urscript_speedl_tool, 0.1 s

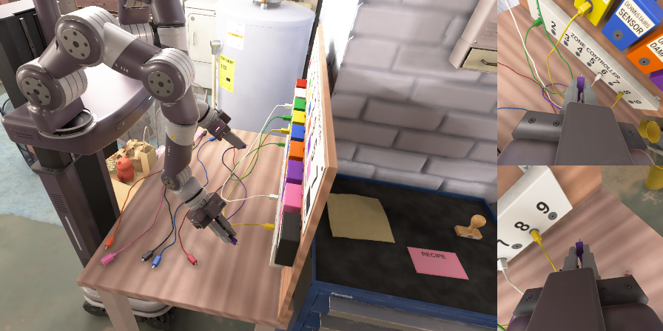R -1 679 517, 65 70 -30, -56 18 -81, 13. L 10 538 770, 71 69 12, 33 -18 -92, 13. Base. Camera 769, 5 63 77, 100 -8 0

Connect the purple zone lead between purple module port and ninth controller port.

speedl(in_tool([0.019, 0.000, 0.001, 0.44, -0.10, -0.25]), a=5) # right
rq_move(254) # right
speedl(in_tool([-0.047, 0.231, -0.058, -0.50, -0.11, 0.36]), a=5) # left
rq_move(254) # left
set_base([0.000, 0.000, 0.00])
